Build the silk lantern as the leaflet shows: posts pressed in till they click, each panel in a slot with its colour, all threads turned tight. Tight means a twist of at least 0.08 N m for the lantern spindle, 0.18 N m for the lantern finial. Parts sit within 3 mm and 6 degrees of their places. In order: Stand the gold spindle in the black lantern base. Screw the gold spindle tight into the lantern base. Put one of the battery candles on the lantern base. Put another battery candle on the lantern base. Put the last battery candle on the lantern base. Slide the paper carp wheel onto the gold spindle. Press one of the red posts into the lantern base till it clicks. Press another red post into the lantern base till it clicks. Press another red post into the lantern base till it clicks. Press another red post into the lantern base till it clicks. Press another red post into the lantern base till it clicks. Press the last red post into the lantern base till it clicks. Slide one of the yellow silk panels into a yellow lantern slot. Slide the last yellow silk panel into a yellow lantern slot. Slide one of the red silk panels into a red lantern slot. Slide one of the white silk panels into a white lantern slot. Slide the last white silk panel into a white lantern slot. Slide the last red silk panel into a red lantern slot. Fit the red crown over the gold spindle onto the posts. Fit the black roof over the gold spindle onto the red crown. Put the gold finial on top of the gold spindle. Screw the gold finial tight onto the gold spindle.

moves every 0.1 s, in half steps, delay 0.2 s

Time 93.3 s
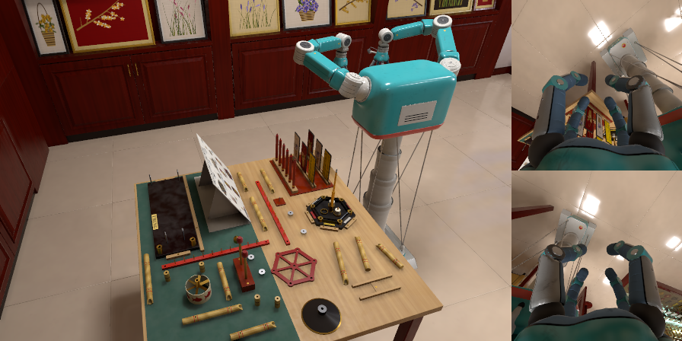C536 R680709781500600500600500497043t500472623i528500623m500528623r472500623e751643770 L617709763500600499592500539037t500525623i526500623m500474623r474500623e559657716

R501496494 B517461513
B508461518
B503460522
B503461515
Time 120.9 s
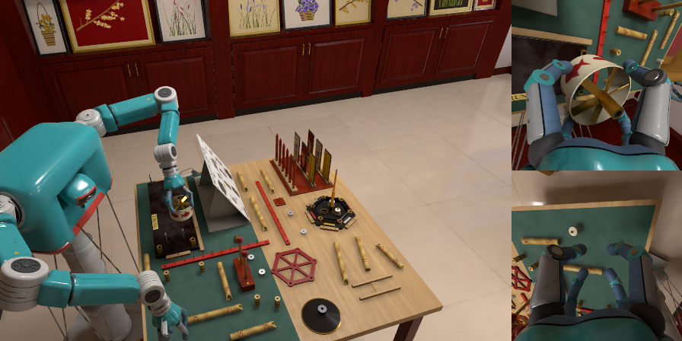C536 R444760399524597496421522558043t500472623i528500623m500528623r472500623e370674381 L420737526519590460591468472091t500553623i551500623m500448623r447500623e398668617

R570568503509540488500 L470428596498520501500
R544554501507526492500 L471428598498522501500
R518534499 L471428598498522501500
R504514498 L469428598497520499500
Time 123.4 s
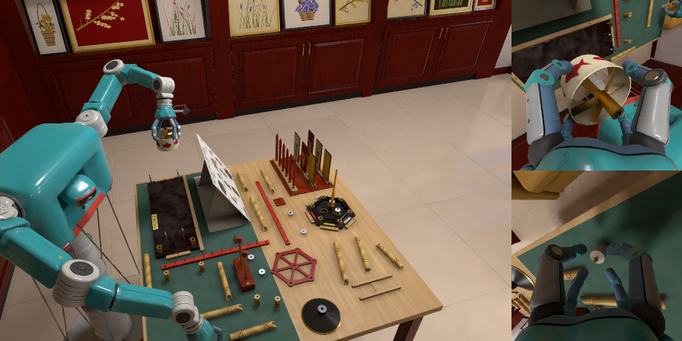C536 R461784401530595495444522580043t500472623i528500623m500528623r472500623e381700401 L404698582502587451572465440091t500553623i551500623m500448623r447500623e342654648

R498506501
R498500501
hold
Rt500504500i496500500m500496500r504500500
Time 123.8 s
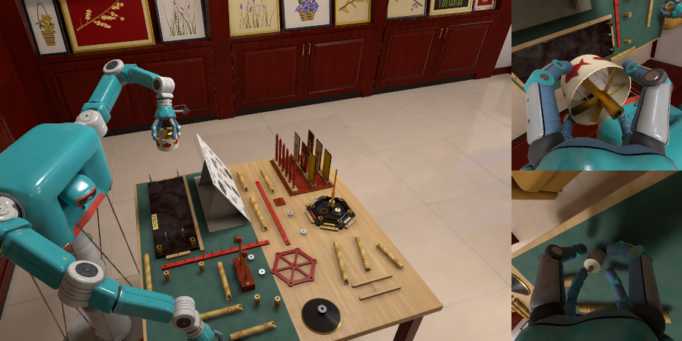C536 R461788401530595495444522580043t500472623i528500623m500528623r472500623e381702402 L404698581502587451572465440091t500553623i551500623m500448623r447500623e342654648

Rt500505500i495500500m500495500r505500500
Rt500505500
Rt500505500i495500500m500495500r505500500
Rt500505500i495500500m500495500r505500500
Rt500505500i495500500m500495500r505500500
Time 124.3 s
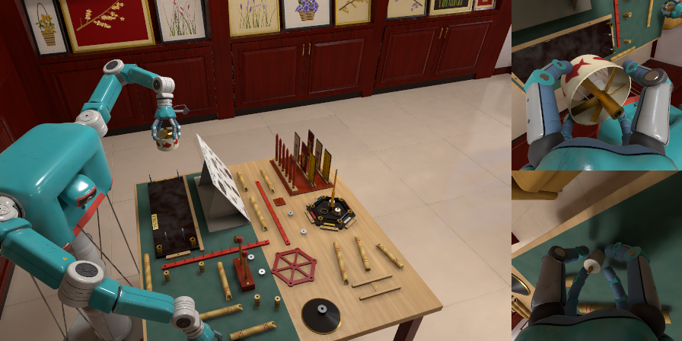C536 R461788401530595495444522580033t500477623i524500623m500524623r476500623e381702402 L404698581502587451572465440091t500553623i551500623m500448623r447500623e342654648

Rt500505500i495500500m500495500r505500500
Rt500499500i495500500m500495500r501500500
Rt500499500i495500500m500499500
Rt500503499i497500499m500497499r504500499
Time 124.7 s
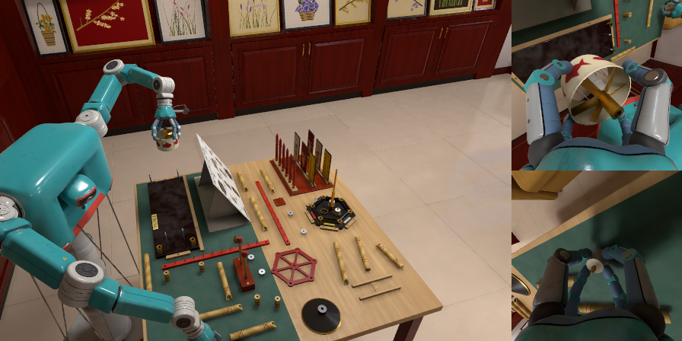C536 R461788401530595495444522580024t500482623i519500623m500519623r481500623e381702402 L404698581502587451572465440091t500553623i551500623m500448623r447500623e342654648

Rt500508497i492500496m500491496r510500496
Rt500510496i489500494m500487494r514500494
Ri489500494
Ri489500494
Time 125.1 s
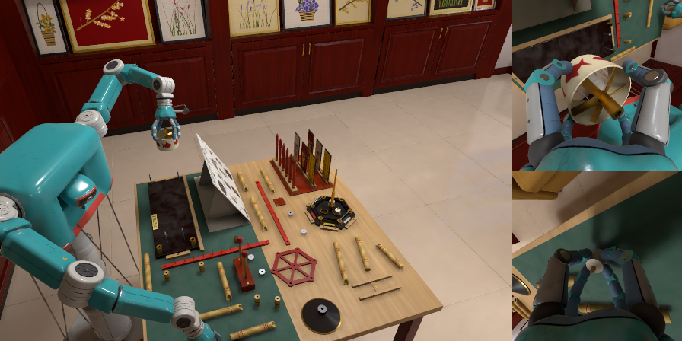C536 R461788401530595495444522580022t500483623i516500623m500518623r481500623e381702402 L404698581502587451572465440091t500553623i551500623m500448623r447500623e342654648

Rm500487494
Ri489500494r513500494
Rt500509496i488500494
Rm500486493r514500493 L499496498
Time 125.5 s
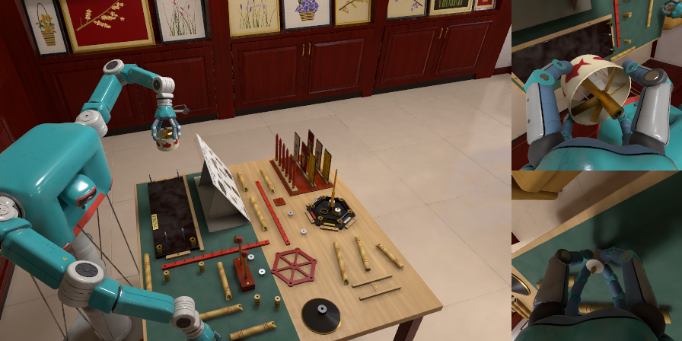C536 R461788401530595495444522580020t500483623i516500623m500517623r482500623e381702402 L404698581502587451572465440091t500553623i551500623m500448623r447500623e342654648

R500486500 L499486498
R497472504500498500500 L499478494500502500500
R484450517497484504500t500510496i487500494r514500493 L502478462502510499500
R467434536496468509500t500510495m500485492r515501493 L507486424503520501500i485499499m501514500r515499500
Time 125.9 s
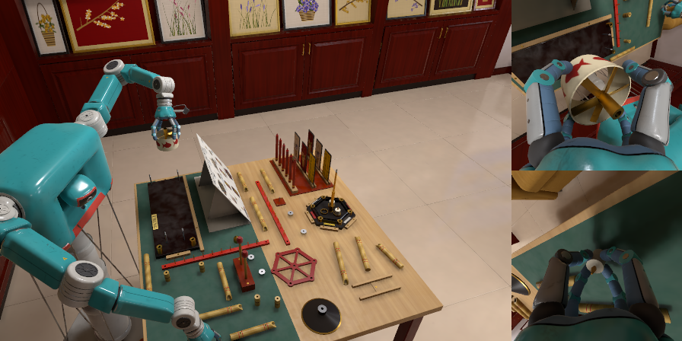C536 R461787401530595495444522580020t500483623i516500622m500517623r482500623e381701402 L404697581502587451572465440091t500553623i551500623m500448623r447500623e342654648

R458422552497456511500i486501493m501484492r516501492e490416460 L512498396503526501500i485499499m501514500r515499500
R450420563495446512500t500511494i485501492m501484491r516501492e486418466 L514506383502530499500i485499499m501513500r515499500
R444416569497440511500r516501492 L511510378502532499500i485499499m501513500r515499500e623498441
R442416570498438513500t500511495r516501492 L511510378502532499500i485499499m501513499r515499499e620496424
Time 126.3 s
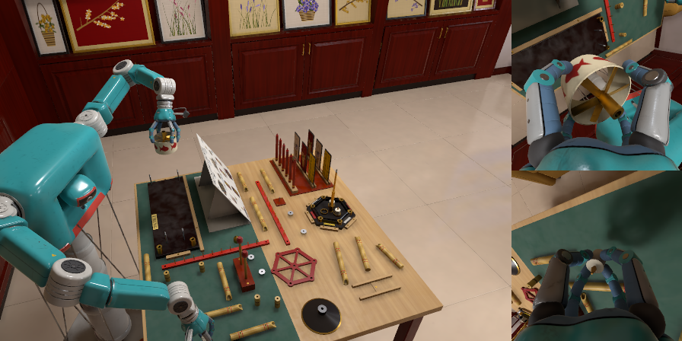C536 R454772410526597500424520562020t500484623i516500623m500517623r483500623e379683392 L406695564494588453562467429091t500553623i551500623m500449624r447500623e364653641

R444414569499438510500 L513510377499530498500i485499499m501513499r515499499e609498416
R445416571500438509500 L512512380497530499500i485499499m501514499r515499499
R443416572502438508500 L512510382497530499500i485499499m501513500r514499500
R443414572504438507500 L510508388497528499500i485499499m501513500r514499500
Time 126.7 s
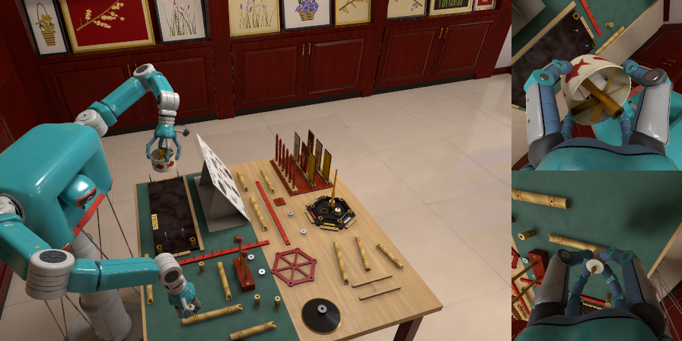C536 R442755425517598507404515521020t500484623i516500622m500517623r483500623e375670387 L409698537483588456544467416091t500553623i551500623m500449623r448500623e388653623

R444416569506440506500 L508506414497522499500i485499499m501513500r514499500
R444416569505440504500 L504504444497514499500i485499499m501513500r515499500
R444416569506440503500i486501493m501484492r516501492 L500500475497508499500i485499499m501513500r515499500
R444416569508440502500i486501493m501484492r516501492 Li485499499m501514500r515499500
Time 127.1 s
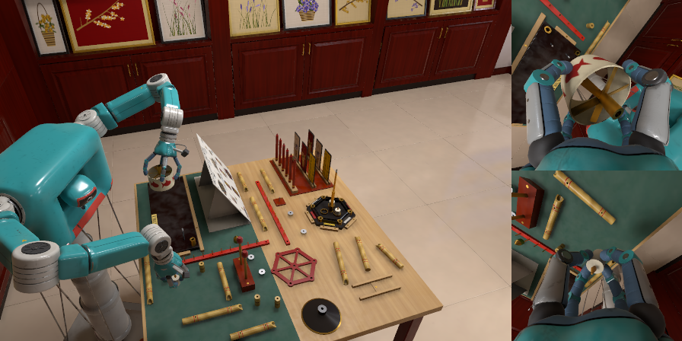C536 R430737439508599515403511477020t500484623i516500622m500517623r483500623e372661386 L411701515475588459527466410091t500553623i551500623m500448623r447500623e401656605

R444416569509440500500i486501493m501484492r516501492 Li485499499m501514500r515499500
R444416569511440499500t500511494i486501493m501484492r516501492 Li485499499m501513500r515498500
R445420566512442498500i486501493m501484492r516501492e500472513 Li485499499m501513499r515498499
R449426561512446498500i486501493m502484492r516501492 Li485498499m501513499r515498499
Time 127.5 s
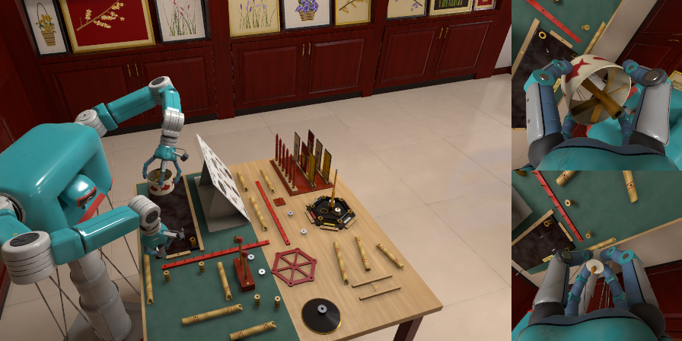C536 R417719455499598522424514437020t500484623i516500622m500517623r483500623e371655388 L411701513474587459525465410091t500553623i551500623m500449624r447500623e402656605

R460440549511458499500i486501493m502484492r516501492 Li485498499m501513499r515498499
R472460533509472500500i486502493m502484492r516502492 Li485498499m501513500r514498500
R486480517504486500500i486502493m502484492r516502492 Li485498499m501513500r514498500
R496492505i486502493m502484492r516502492 Li485498499m501513500r514498500
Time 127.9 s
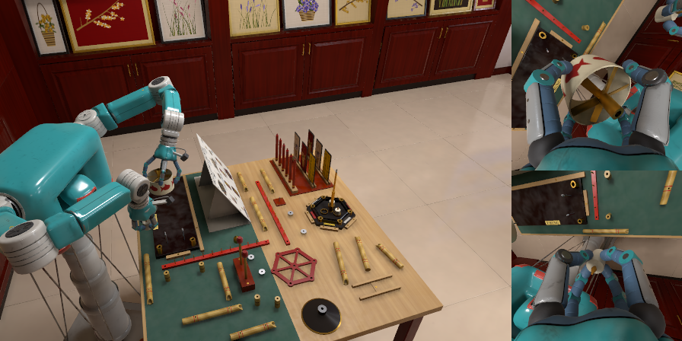C536 R408706466492596528449520417020t500484623i516500622m500517623r483500623e372652390 L411701514474587459525465410091t500553623i551500623m500449623r448500623e402656605

Ri486502493m502484492r516502492 Li485498499m501513500r515498500
Ri486502493m502484492r517502492 Li485498499m501513500r515498500
Ri486502493m502484492r517502492 Li485498499m501514500r515498500
Ri486502493m502484492r516502492 Li485498499m501514500r515498500
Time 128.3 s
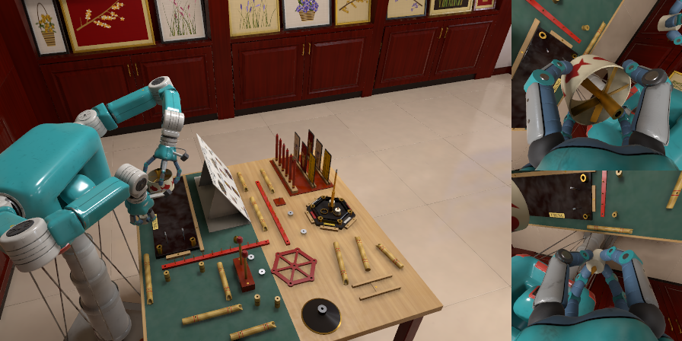C536 R407704468490595529454522414020t500484622i516500622m500517623r483500623e372651391 L411701513474587459525465410091t500553623i551500623m500448623r447500623e402656605

Ri486502493m502484492r516502492 Li485498499m501513499r515498499
Ri486502493m502484492r516502492 Li485498499m501513499r515498499
Ri486502493m502484492r516502492 Li485498499m502513499r515498499
Ri486502493m502484492r516502492 Li485498499m502513500r514498500
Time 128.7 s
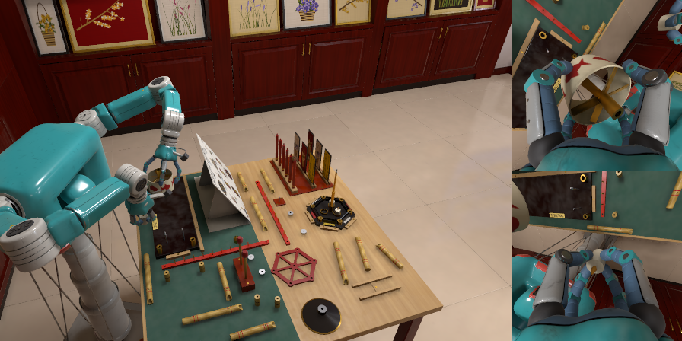C536 R407704468491595529454522414020t500484622i516500622m500517623r483500623e372651391 L411701514474587459525465410091t500553623i551500623m500449624r448500623e402656605

Ri486502493m502484492r516502492 L497498499i485498499m502513500r514498500
Ri486502493m502484492r516502492 Li485498499m502513500r514498500
R497496499i486502493m502483492r516502492 Li485498499m502514500r515498500 B499501502
Ri486502493m502483492r516502492 L497496499i485498499m502514500r515498500 B498501506
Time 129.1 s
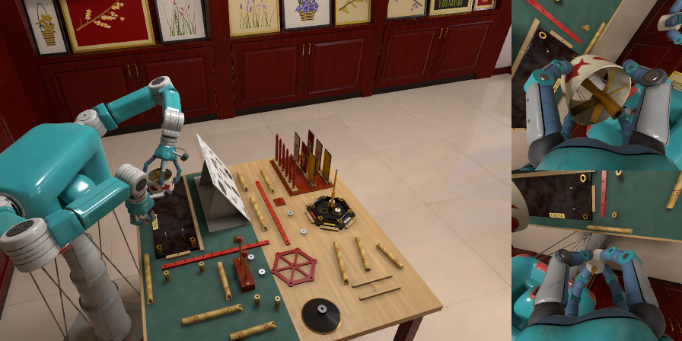C536 R407704468491595529454522414020t500484622i516500622m500517623r483500623e372651391 L411701513474587459525465410091t500553623i551500623m500448623r447500623e402656605

Ri486502493m502483492r516502492 Li485498499m502513500r515498500 B497501513
Ri486502493m502483491r516502492 L496496500i485498499m502513499r515498499 B495501521
Ri486502493m502483491r516502492 Li485498499m502513499r515498499 B492501529
R496498502i486502493m502483491r516502492 Li485498499m502514499r515498499 B490502537
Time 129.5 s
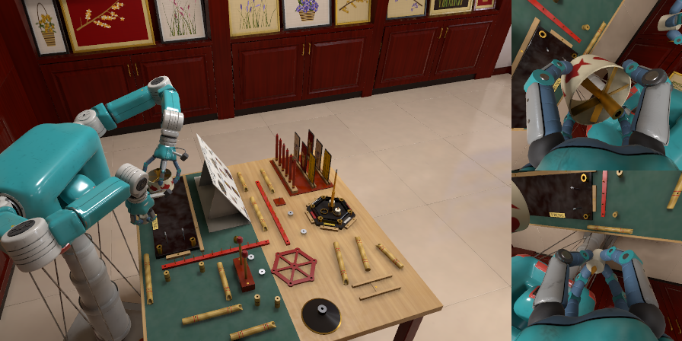C536 R407704469490595529456522413020t500484622i516500622m500517623r483500623e374651392 L410701515475587458527465410091t500553623i551500623m500448624r447500623e398656607

Ri486502493m503483491r516502492 L496498502i484498499m502513500r514498500 B488503545
Ri486502493m503483491r516502492 L499498503i484498499m502513500r514498500 B487504552
Ri486502493m503483491r516502492 Li484498499m502513500r514498500 B485505561
R499498503i486502493m503483491r516502492 Li485498499m502514500r515498500 B483506568
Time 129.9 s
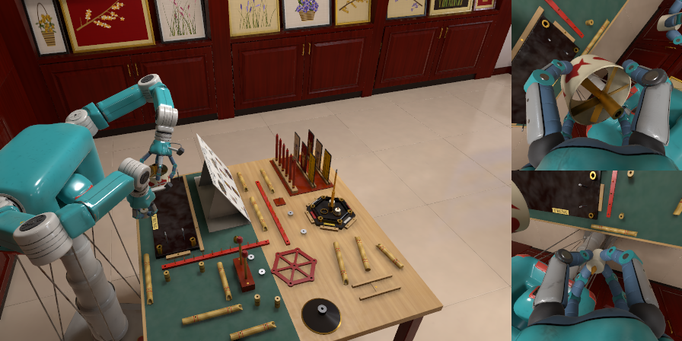C536 R405704477487595528464522409020t500484622i516500622m500517623r483500623e381651398 L404701523479587456535465413091t500553623i551500623m500448623r448500623e383656614

Ri486503493m503483491r516502492 Li485498499m502514500r515498500 B481508576
R498496501i486503493m503483491r516503492 L496496501500498500500i485498499m502514500r515498500 B480509584
Ri486503493m503483491r516503492 Li485498499m502514499r515498500 B479511592
R500498502i486503493m503483491r516503492 Li485498499m502514499r515498500 B477512599
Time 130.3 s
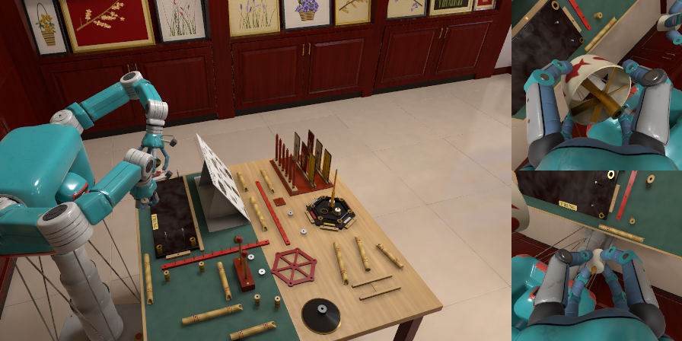C536 R402704488484595526475522406020t500484622i516500622m500517623r483500623e387651405 L396701533484587454546465418091t500553623i551500623m500449624r447500623e365656620

Ri486503493m503483491r516503492 Li485498499m502514499r514498500 B476514604
Ri486503493m503483491r516503492 L498498500i484498499m502513499r514498499 B476516607
Ri486503493m503483491r516503492 Li484498499m502513499r515498499 B476519609
Ri486503493m503483491r516503492 Li485498499m502513500r515498500 B475521612
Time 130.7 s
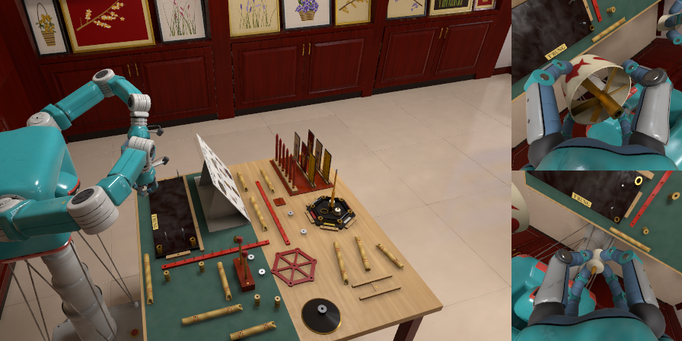C536 R395704507478595522498522402020t500484622i516500622m500517623r483500623e401651425 L378701550496587452564465432091t500553623i551500623m500449623r447500623e323656627

R498496500i485503493m503483491r516503492 Li485498499m502513500r514498500 B476523612
R496496499i485503493m503483491r516503492 Li484498499m502514500r514498500 B477526611
Ri485503493m503482490r516503492 Li485498499m502514500r514498500 B478528611
Ri485503492m503482490r516503492 L500498500i485498499m502514500r515498500 B479530612
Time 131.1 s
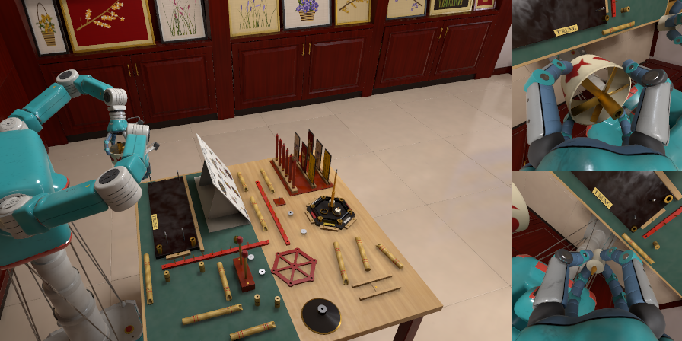C536 R383704525474595516522522405020t500484622i516500623m500517623r483500623e409651447 L356701562508587452579465449091t500553623i551500623m500448623r447500623e284656623

Rt501511495i485503493m503483491r515503493 Li485498499m502514499r515498500 B482533610
Rt501511495i485503492m503483491r515503492 Li484498499m502514499r514498500 B483535608
Rt501511495i485503492m503483491r515503492 Li484498499m502514499r514498500 B483536607
Ri485503492m503483490r515503492 Li484498499m502513500r514498500 B484538604
